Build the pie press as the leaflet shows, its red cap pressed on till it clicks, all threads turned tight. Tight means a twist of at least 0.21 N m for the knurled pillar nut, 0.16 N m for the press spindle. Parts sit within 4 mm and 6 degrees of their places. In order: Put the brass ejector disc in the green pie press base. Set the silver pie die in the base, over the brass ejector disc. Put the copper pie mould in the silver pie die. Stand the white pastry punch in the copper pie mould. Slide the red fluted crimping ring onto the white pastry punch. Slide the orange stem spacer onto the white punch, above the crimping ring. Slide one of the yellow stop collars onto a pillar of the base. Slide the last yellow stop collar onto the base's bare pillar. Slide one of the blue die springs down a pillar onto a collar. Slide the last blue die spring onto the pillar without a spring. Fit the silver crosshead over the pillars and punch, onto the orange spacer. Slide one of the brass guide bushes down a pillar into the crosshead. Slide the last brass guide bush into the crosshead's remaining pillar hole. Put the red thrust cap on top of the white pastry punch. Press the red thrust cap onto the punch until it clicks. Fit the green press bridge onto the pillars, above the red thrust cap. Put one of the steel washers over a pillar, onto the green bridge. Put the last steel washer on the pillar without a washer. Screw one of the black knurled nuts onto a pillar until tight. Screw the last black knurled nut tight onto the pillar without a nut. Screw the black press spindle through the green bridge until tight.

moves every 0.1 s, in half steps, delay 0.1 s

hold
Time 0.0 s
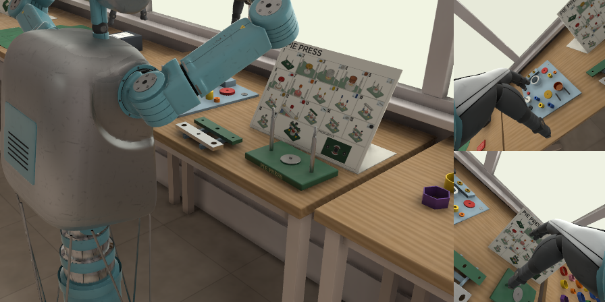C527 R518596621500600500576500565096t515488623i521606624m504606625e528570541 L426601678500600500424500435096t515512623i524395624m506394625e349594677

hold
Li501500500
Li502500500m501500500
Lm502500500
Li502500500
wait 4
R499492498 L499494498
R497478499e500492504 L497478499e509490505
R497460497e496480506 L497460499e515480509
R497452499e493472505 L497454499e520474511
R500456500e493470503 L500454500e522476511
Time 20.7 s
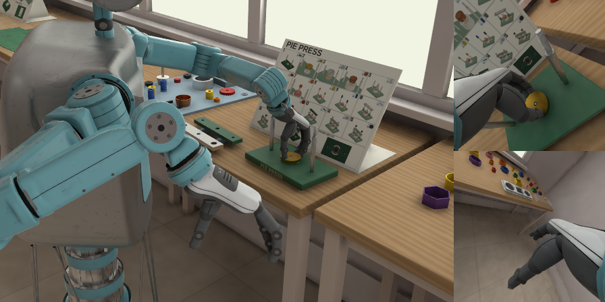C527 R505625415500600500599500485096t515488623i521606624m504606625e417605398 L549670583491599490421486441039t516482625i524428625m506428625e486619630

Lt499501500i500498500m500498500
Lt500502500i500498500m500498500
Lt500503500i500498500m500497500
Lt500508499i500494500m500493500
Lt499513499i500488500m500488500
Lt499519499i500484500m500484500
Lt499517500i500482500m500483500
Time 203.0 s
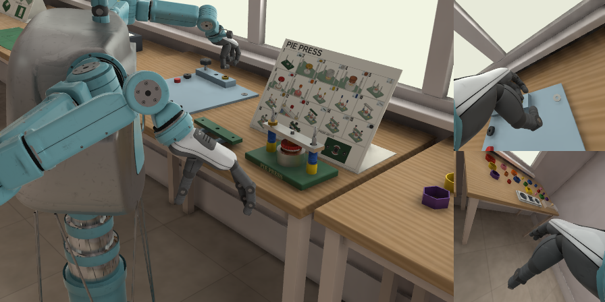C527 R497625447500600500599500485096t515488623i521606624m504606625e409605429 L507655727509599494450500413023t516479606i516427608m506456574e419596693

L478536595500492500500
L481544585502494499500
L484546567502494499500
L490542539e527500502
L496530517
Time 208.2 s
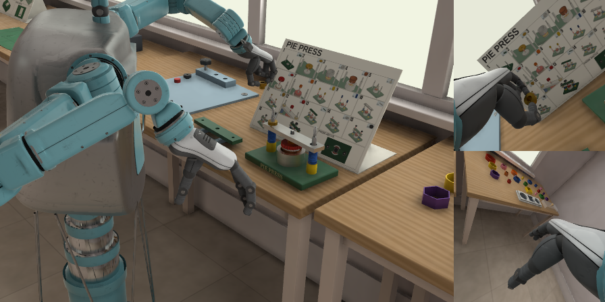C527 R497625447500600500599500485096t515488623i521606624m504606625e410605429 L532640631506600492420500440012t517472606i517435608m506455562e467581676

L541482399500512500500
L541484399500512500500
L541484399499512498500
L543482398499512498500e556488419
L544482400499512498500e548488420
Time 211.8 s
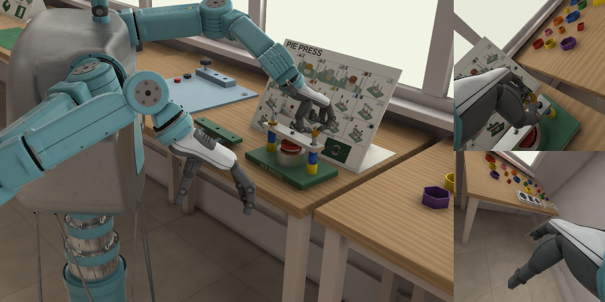C527 R497625447500600500599500485096t515488623i521606624m504606625e409605429 L560648567504599491407500463012t517472606i517435608m506455562e496588624

L500512500
L500512500
L498512501
L497512499
L499512498
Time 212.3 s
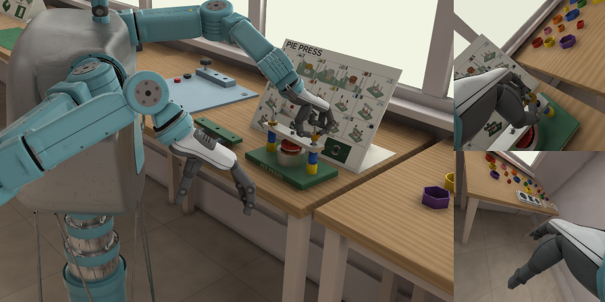C527 R497625447500600500599500485096t515488623i521606624m504606625e409605429 L560651567504599491407500463012t517472606i517435608m506455562e497589624

L500512500
L500512500
L500510500
L500510500
L500512500
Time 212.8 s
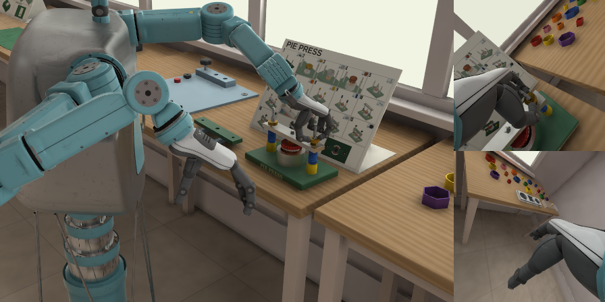C527 R497625447500600500599500485096t515488623i521606624m504606625e409605429 L560654566504599491407500463012t517472606i517435608m506455562e497591623

L500512500
L500508500
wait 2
Lt500496498i501505498
Lt500499500i500501500
Lt500501500i500499500
Lt500502500i500499500
Lt500503500i500498500
Lt500503500i500497500
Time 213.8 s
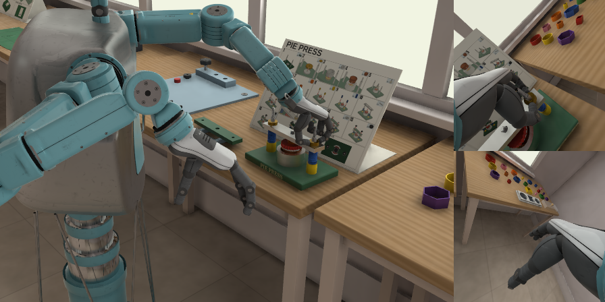C527 R497625447500600500599500485096t515488623i521606624m504606625e409605429 L560656566504599491407501463014t518474606i517434608m506455562e497592623

Lt499507502i499493500m500501503
Lt499507501i499493500m500501507
Li499493500m500501509
Lt499505500i500498500m500501507
Li500501500m500500505
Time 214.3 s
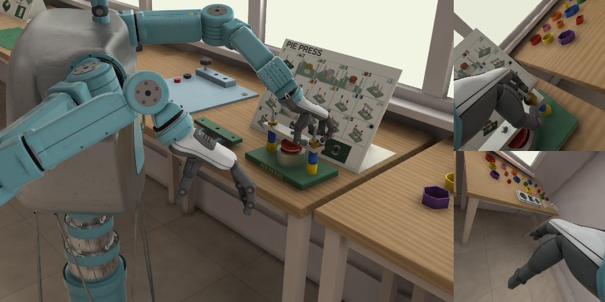C527 R497625447500600500599500485096t515488623i521606624m504606625e409605429 L560656567504599491407500463024t517480606i516426608m506457570e497592623

hold
L500500500
L500498500t499500500m500500501
L500490500t500497500
L500476500
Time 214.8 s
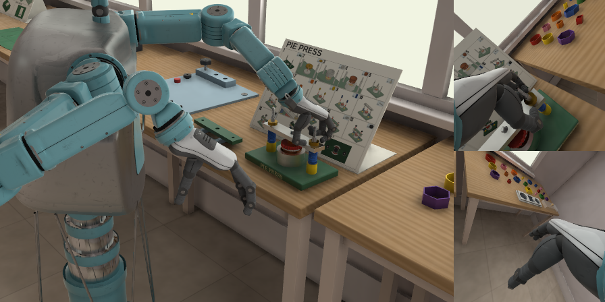C527 R497625447500600500599500485096t515488623i521606624m504606625e409605429 L560655567504599491407500463024t516481606i517427608m506457574e497592623

L500458500e498472501
L500442500e496462502
L500434500
L500444500
L500462500
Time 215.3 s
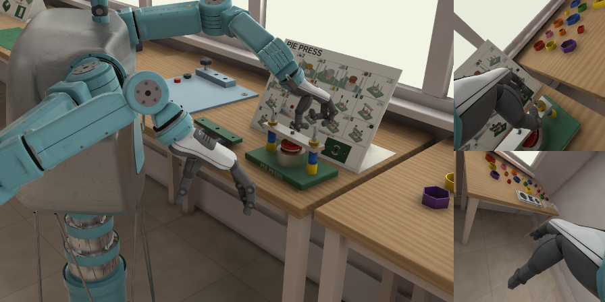C527 R497625447500600500599500485096t515488623i521606624m504606625e409605429 L560642566504599491407500463022t516479606i517427608m506457574e496584624

hold
L500496500
L500500500
hold
Li500500501
Lt501502506i500495508m500500507
Lt503512515i501484516m499494526
Lt501524517i503473515m499470545
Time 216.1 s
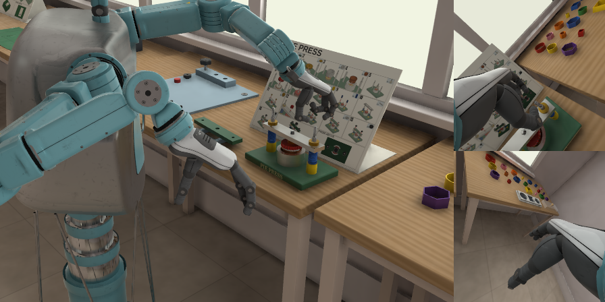C527 R497625447500600500599500485096t515488623i521606624m504606625e409605429 L560639567504599491407500463025t517480610i516424613m506457578e496583624

Lt498528511i506476509m500448543
Lt499522503i505484502m501447526
Lt498511499i504494500m501463508
Lt499505499i502498499m501481500
hold
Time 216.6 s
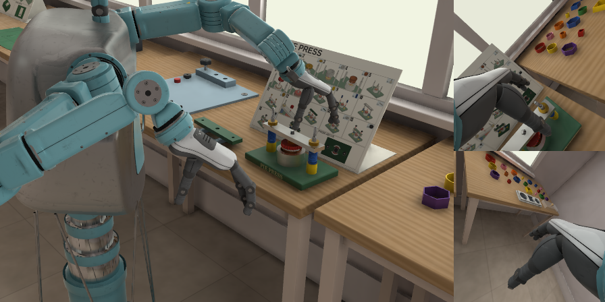C527 R497625447500600500599500485096t515488623i521606624m504606625e409605429 L560639566504599491407500463096t516511623i523396625m506397626e496583624

R500498500e492482501 L500496500e501508502
R497486499e468416506 L499484498i501499500e502538506
R497470499e456356514 L499468498e499560503
R498458501e466342518 L499458503e493564492
R501460502e481358516 L501462502e487558479
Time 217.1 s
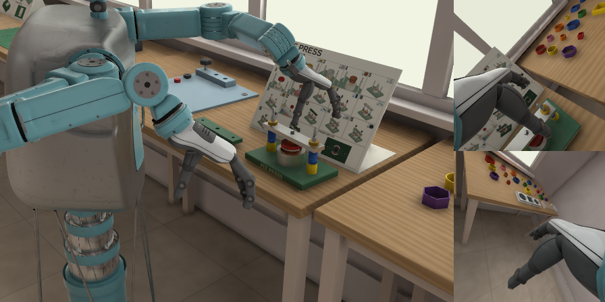C527 R497621446500600500599500485096t515488623i521606624m504606625e404589431 L560634566504599490407500463096t515512623i524394624m507394625e496589624

R502476499e492384516 L503478501e484558472
R502492499e497424514 L502496499500500500500e487554473
Re499468509 Le493534483
hold
R500500500
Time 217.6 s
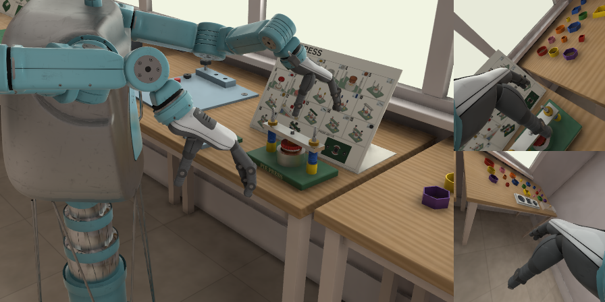C527 R497616447500600500599500485096t515488623i521606624m504606625e402564434 L560631567503599490407500463096t515512623i524394624m507394625e493603619

hold
L499492503t500490501i500504501m500504500
L498476505t500485502i500510501m500510500
L493464516500498500500t500484501i500512501m500512500
L483464539500494500500t499487500i500512500m500512500
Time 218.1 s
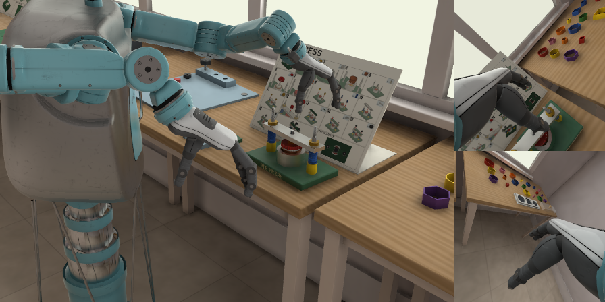C527 R497616447500600500599500485096t515488623i521606624m504606625e402564434 L559627567504599490407500463086t516502624i524401626m507400625e493602620

L473476567500490500500t499489500i500511500m500512500e495486567
L463492590503488501500t500487500i500511500m500512500e487478596
L458506603503486501500t500492500i500511500m500512500e477488604
L455516607501484502500t500495500i500511500m500512500e468508597
L452520606501484502500t500497500i500505500m500505500
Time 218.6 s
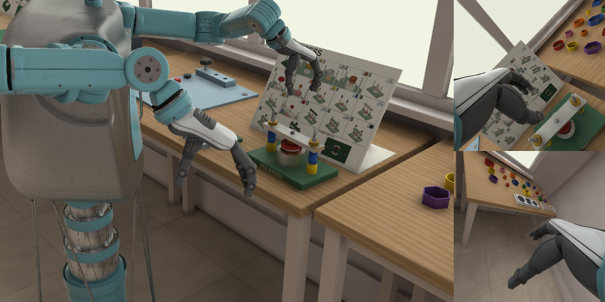C527 R497616447500600500599500485096t515488623i521606624m504606625e402564434 L550625591506600492412501452050t515485624i524420626m506420625e489599643

L452522606503484501500i500505500m500505500
L453522603503484501500t500497500m500503500
L453522603503482501500t500500499i500502500m500502500
L451522602503482503500t500495499i500504499m500503499e440508576
L449522603503482503500t500501500i500501500m500501500
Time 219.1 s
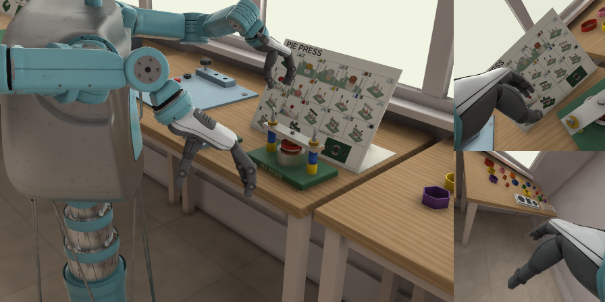C527 R497616447500600500599500485096t515488623i521606624m504606625e402564434 L538631618506600495421502439041t515482624i524426625m506425625e475604664

L449522603501482502500t500496500i500503500m500503500
L448522601501480502500t500500501i500499500m500499500
L448522601503480501500m500499500
L448522601503482501500t500501500
L447522599503482501500e413482552
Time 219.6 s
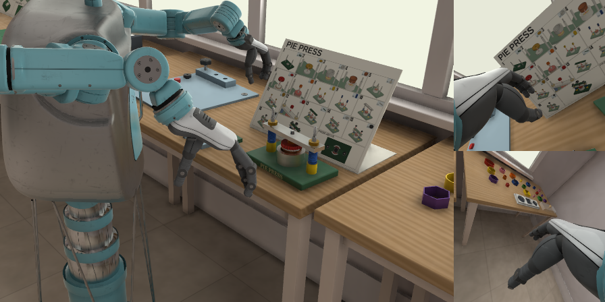C527 R497616447500600500599500485096t515488623i521606624m504606625e402564434 L525636643506600497431502428039t515480625i524426625m506426625e459605678

L445520600503480501500
L445520598503480501500
L443522599501480502500
L443522599501480502500
L443522599503480501500
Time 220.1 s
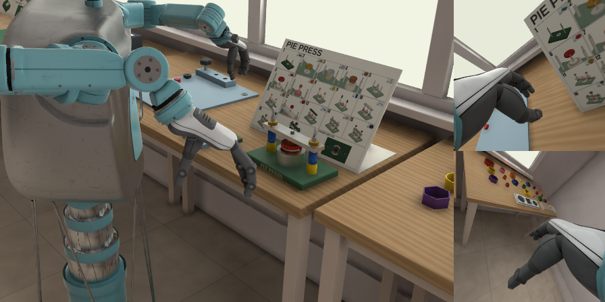C527 R497616447500600500599500485096t515488623i521606624m504606625e402564434 L509642672506600499446503416040t515481624i524426625m506426625e431598691

L442520597503482501500
L440520598503482501500
L440522598503480501500
L439522596501480502500
L439522594501482502500
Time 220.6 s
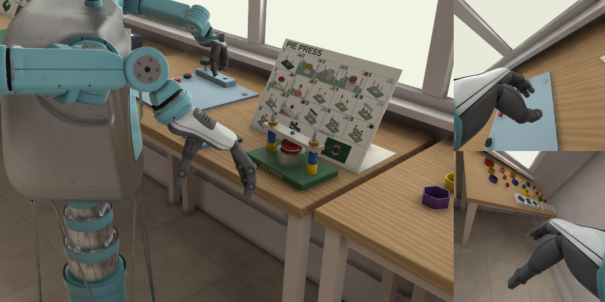C527 R497616447500600500599500485096t515488623i521606624m504606625e402564434 L494648698505600502461504408040t515481624i524426625m506426625e412586692

L437522595501482502500
L437522595503482501500
L437520595503482501500
L436520593503484501500
L434522593501484502500
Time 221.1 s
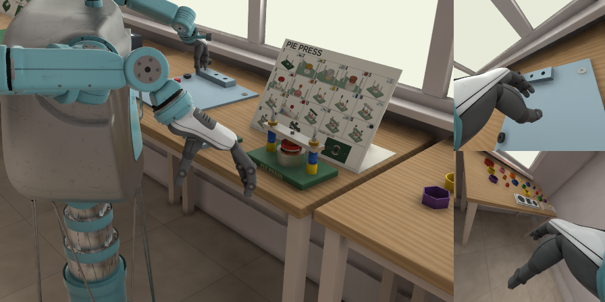C527 R497616447500600500599500485096t515488623i521606624m504606625e402564434 L477653723503600504476504403040t515481624i524426625m506426625e403577690

L434524593501484502500
L434528592503484501500
L438534586503486501500
L443542577501488502500
L453546560501490502500
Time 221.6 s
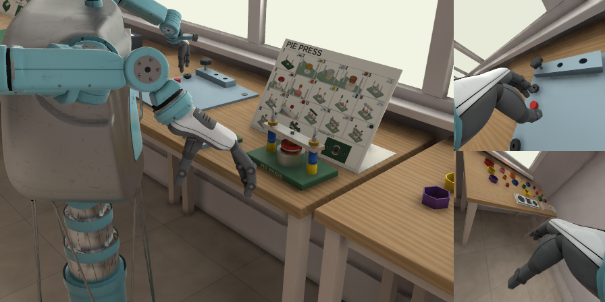C527 R497616447500600500599500485096t515488623i521606624m504606625e402564434 L461662746501600504489505401040t515481624i524426625m506426625e402577690

L472544537
L488534518
L496518506
hold
hold
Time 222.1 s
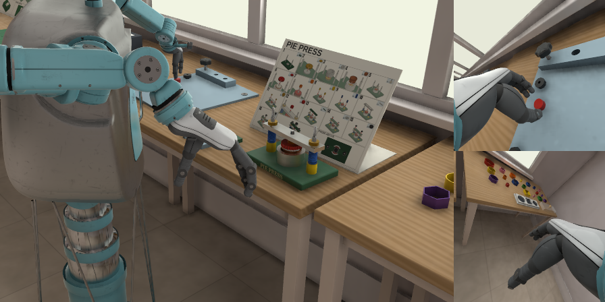C527 R497616447500600500599500485096t515488623i521606624m504606625e402564434 L457669752500600505492505400040t515481624i524426625m506426625e405580691

L502512499500498500500
L503522501
L503528501
L501524502
L500514500
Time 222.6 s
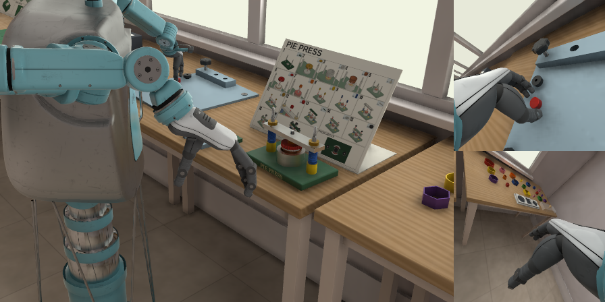C527 R497616447500600500599500485096t515488623i521606624m504606625e402564434 L457673752500600505492505400040t515481624i524426625m506426625e406582691

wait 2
Lt500497500i500502500m500503500
Lt500495500i500504500m500505500
Li500504500
Lt500496500i500504500m500505500
Lt500496500i500504500m500505500
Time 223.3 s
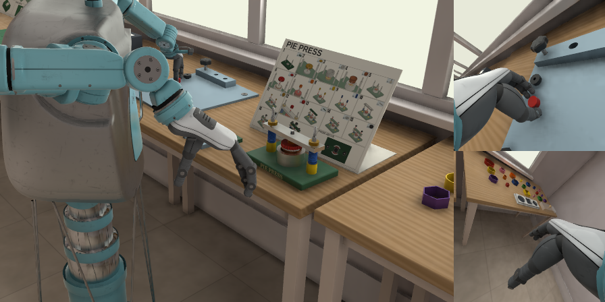C527 R497616447500600500599500485096t515488623i521606624m504606625e402564434 L457674752500600505492505400033t515477624i524429625m506430625e407583691

Li500504500m500505500
Lt500496500i500504500m500505500
Lt500496500i500504500m500505500
Lt500496500i500504500m500505500
Lt500501500i500504500m500499500
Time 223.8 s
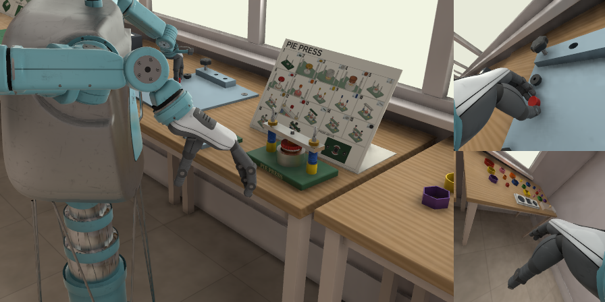C527 R497616447500600500599500485096t515488623i521606624m504606625e402564434 L457674752500600505492505400022t516473624i524436625m506436626e407583691

Li500504500m500499499
Lt500498499i499500500m500502499
Lt500492499i499500500m500505499
hold
L500498500t500494499m500503499
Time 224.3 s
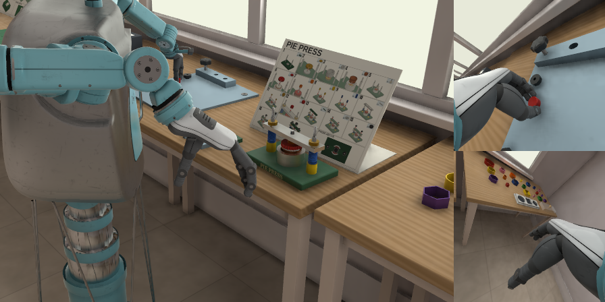C527 R497616447500600500599500485096t515488623i521606624m504606625e402564434 L457674752500600505492505400021t515473624i523437625m507437626e407583691

L502482499i500502499
L508464493m500504499
L521450472502504499500
L537450448500508500500
L551454430500510500500t500494499
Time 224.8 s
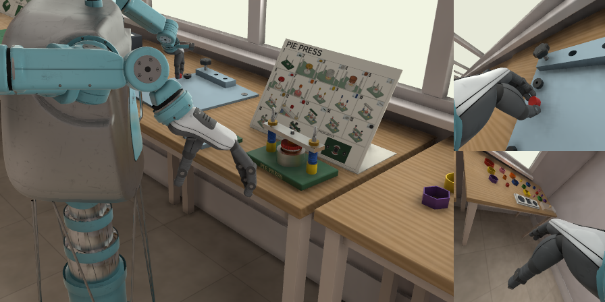C527 R497616447500600500599500485096t515488623i521606624m504606625e402564434 L459668750501600506492506401020t515472625i524437625m507437626e405580691

L559464418500510500500m499504498e493498499
L564474412500512500500t500493499m499505498
L565478409498514501500t500492498
L564482407498514501500
L564482407500514500500
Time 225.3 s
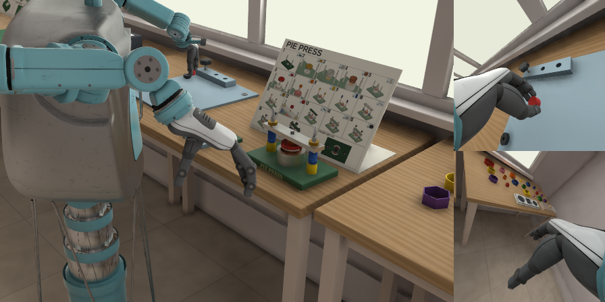C527 R497616447500600500599500485096t515488623i521606624m504606625e402564434 L474658728501600506481506402020t515472625i524437625m506437626e404579691

L561482406500514500500
L559482407498514501500
L559482407498514501500
L561482404500516500500
L558482403500516500500
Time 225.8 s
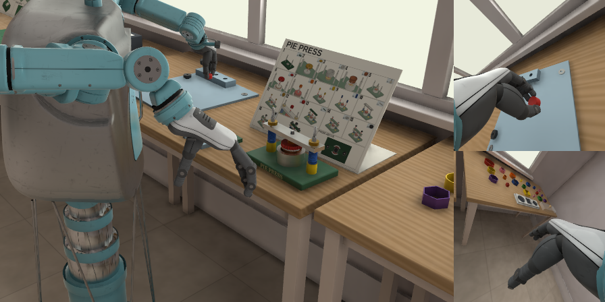C527 R497616447500600500599500485096t515488623i521606624m504606625e402564434 L490653703502600505469506405020t516472624i524437625m506437626e412586692

L556482404500516500500
L557482406500516500500
L556482404500516500500
L555482402500516500500e583540481
L553482401500516500500e587534476
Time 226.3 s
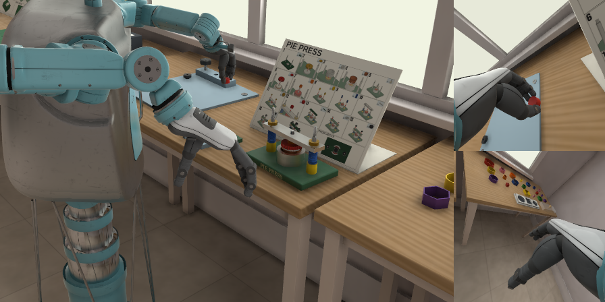C527 R497616447500600500599500485096t515488623i521606624m504606625e402564434 L505649678503600505456506411020t516472624i524437625m506437626e429599691

L553482401498516501500e589532468
L551482402498516501500e587530460
L551482402500516500500e587524454
L550482400500516500500e587514450
L548482399500516500500t499493499e587494448
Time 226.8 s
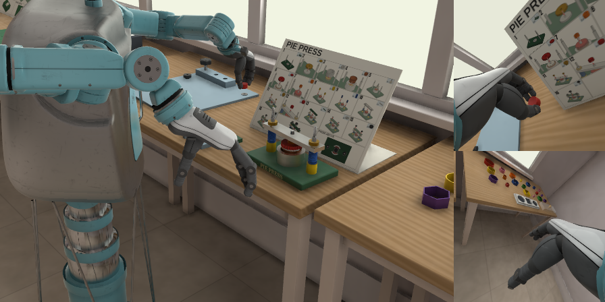C527 R497616447500600500599500485096t515488623i521606624m504606625e402564434 L520643649503600505442506419020t516472624i524437625m506437626e457608678

L548482399500514500500e583470449
L546482400499514498500e580454446
L546482400497514499500e576446441
L545482398498514501500e570442437
L545480398500514500500e566436428
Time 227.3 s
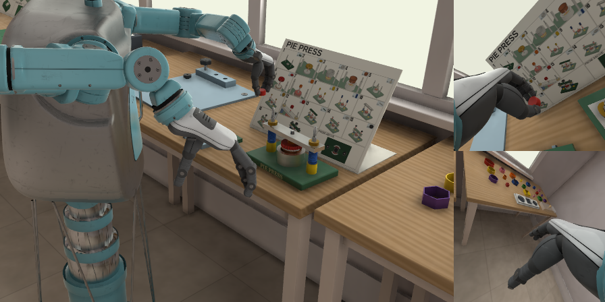C527 R497616447500600500599500485096t515488623i521606624m504606625e402564434 L531639625504600504433506426020t515472625i524437625m506437626e474600666

L542482397500514500500e557436423
L540484397500514500500e549456418
L540490397499514498500e543482414
L539502398499512498500e536500412
L534520413497510499500e527512422
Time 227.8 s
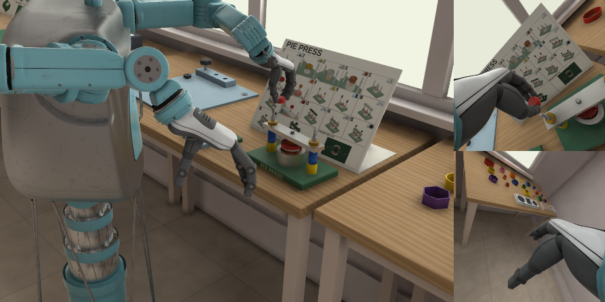C527 R497616447500600500599500485096t515488623i521606624m504606625e402564434 L543635595504600504423506436020t515472625i524437625m506437626e491587640

L524534432498508501500e516518439
L514542460500506500500
L508536482
L502524495
hold
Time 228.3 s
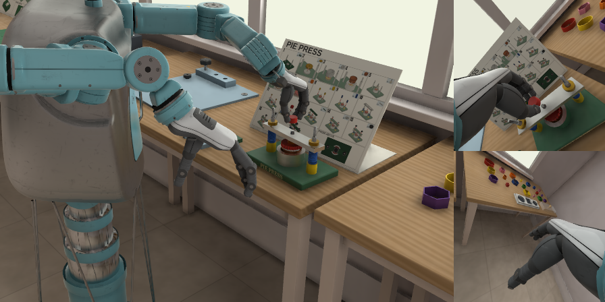C527 R497616447500600500599500485096t515488623i521606624m504606625e402564434 L547643582504600504420506440020t515472625i524437625m506437626e493592631

hold
hold
hold
L503504501
L503508501499500503500
L503512501
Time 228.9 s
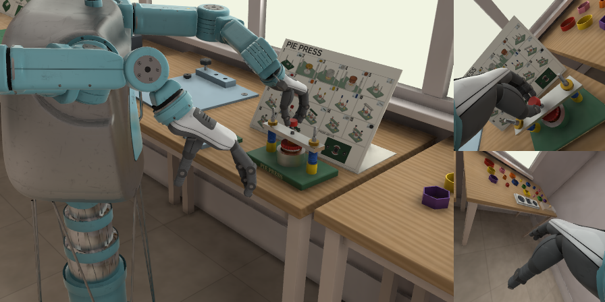C527 R497616447500600500599500485096t515488623i521606624m504606625e402564434 L548645582504600504420505440020t515472625i524437625m506437626e493593631

L503512501499498503500
L503512501
L502510499501500502500
L500512500
L500512500
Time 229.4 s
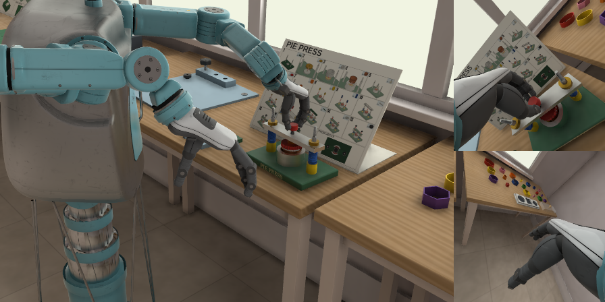C527 R497616447500600500599500485096t515488623i521606624m504606625e402564434 L548647582502600503420504440020t515472625i524437625m506437626e493594630

L500512500
L500512500
L500512500
L500508500
hold
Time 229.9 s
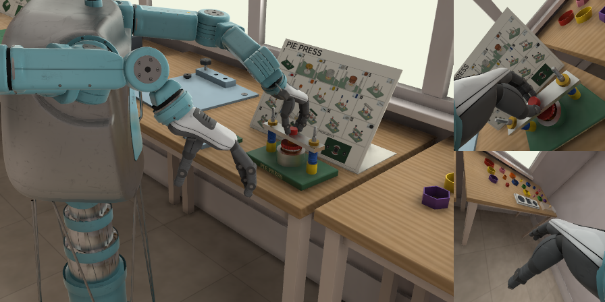C527 R497616447500600500599500485096t515488623i521606624m504606625e402564434 L548650582502600504420504440020t515472625i524437625m506437626e493596630

hold
Lt500496499i500501500m500503499
Lt500499500i500501500m500501500
Lt500501500i500499500m500499500
Lt500502500i500498500m500498500
Lt500502500i500497500m500498500
Lt500503500i500497500m500497500
Lt500506500i500493500m500492500
Lt500504499
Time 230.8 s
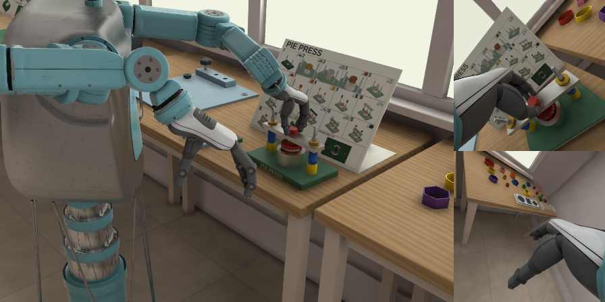C527 R497616447500600500599500485096t515488623i521606624m504606625e402564434 L548651582502600504420504440025t515475625i524435625m506435626e493596630

Lm500495499
hold
hold
hold
L500498500
L500496500
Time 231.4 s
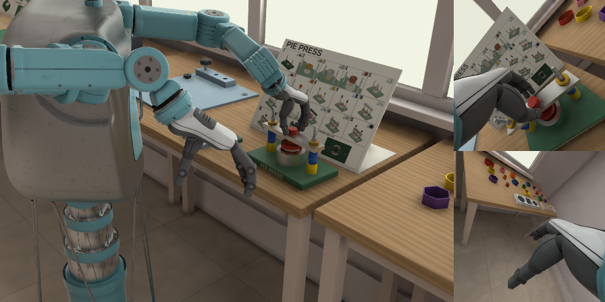C527 R497616447500600500599500485096t515488623i521606624m504606625e402564434 L548651582502600504420504440035t515479624i524429625m506428625e493596630

L500492500
L501486502496500502500
L501482502494500502500
L498480501494500502500
L498484501
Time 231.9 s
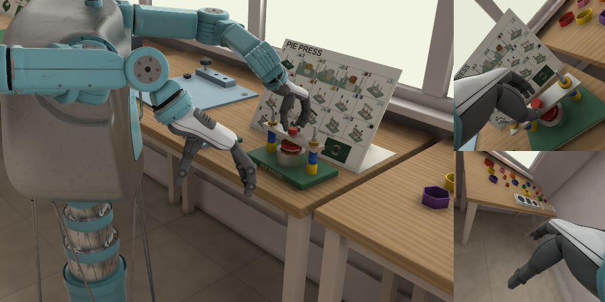C527 R497616447500600500599500485096t515488623i521606624m504606625e402564434 L548647582501600501420501439035t515479624i524429625m506428625e493594631

L500490500498500501500
hold
hold
hold
Lt500496500i500504500m500504500
Lt500495500
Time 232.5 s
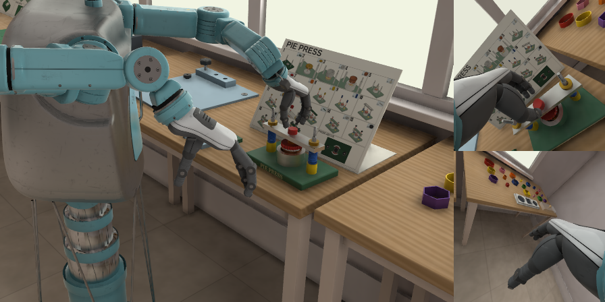C527 R497616447500600500599500485096t515488623i521606624m504606625e402564434 L548646582500600500420500439034t515478624i524429625m506428625e493594632

Li500504500m500504500
Lt500496500i500504500m500504500
Lt500497500i500504500m501504500
Lt500497500i500504500m501504500
Lt500497500i500504500m500504500
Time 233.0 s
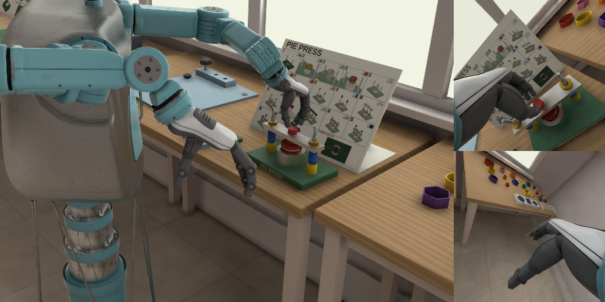C527 R497616447500600500599500485096t515488623i521606624m504606625e402564434 L548646582500600500420500439023t515472624i524435625m506435625e493594632

Lt500497500i500504500m500504500
Lt500497500i500504500m500504500
Lt500496500i500505500m500504500
Li500505500m500504500
Lt500496500i500505500m500504500
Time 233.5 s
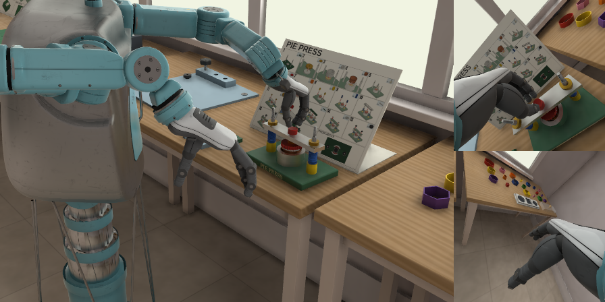C527 R497616447500600500599500485096t515488623i521606624m504606625e402564434 L548646582500600500420500439012t515468624i524441625m507440625e493594632

Lt500496500i500505500m500505500
Lt500496500i500505500m500505500
Lt500496500i500505500m500505500
L500502500t500496500m500504500
L500508500t500496500m500503500
